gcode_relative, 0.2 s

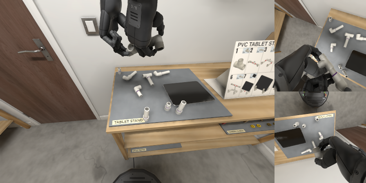R 482 -59 316, 72 -50 -48, -27 44 -86, 35, tips 15 21 124, 24 72 125, 7 71 125, -10 43 56, -22 42 50. L 497 24 287, -22 -59 -78, -35 -70 63, 32, tips 16 -18 125, 24 -67 125, 6 -61 123, -11 -43 56, -22 -42 51. Base. Head 0 35. Camera 169 0 409, 71 0 -71, 0 -100 0

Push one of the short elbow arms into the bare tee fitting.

T1 G91 G1 X0.0 Y0.0 Z0.0 A0.0 B0.0 C0.0 S20.5
T1 M100 (middle) -0.7 0.9 0.0
T2 G91 G1 X0.2 Y-0.3 Z0.0 A0.0 B0.0 C0.0 S36.8
T2 M100 (thumb) -0.2 2.5 -0.1
T2 M100 (index) -0.3 -2.2 0.0
T2 M100 (middle) 0.0 -2.8 0.5
